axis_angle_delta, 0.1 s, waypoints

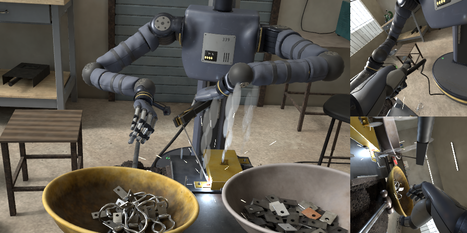R 610 -205 724, 72 -27 -64, 65 59 48, 55, tips 15 12 124, 21 82 125, 4 82 125, -12 82 121, -28 85 109. L 426 -8 747, -15 -1 -99, 46 89 -8, 0, tips 62 -97 79, 22 -42 61, 5 -44 80, -11 -34 70, -29 -46 76. Base. Camera 1660 26 1296, -90 -10 -42, -14 99 6

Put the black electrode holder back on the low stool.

right position: 0.0 0.0 0.1; gripper: 5.5; thumb: 0.0 0.0 0.0; index: 0.0 0.0 0.0; middle: 0.0 0.0 0.0; ring: 0.0 0.0 0.0; little: 0.0 0.0 0.0
left position: 0.0 0.1 0.1; rotation: -0.51 -0.40 -0.77 0.9; gripper: 0.1; thumb: 0.2 0.2 0.1; index: 0.0 -0.1 -0.1; middle: 0.0 -0.1 -0.4; ring: 0.0 0.0 -0.3; little: 0.0 0.0 -0.1
base: 0.0 0.0 0.0
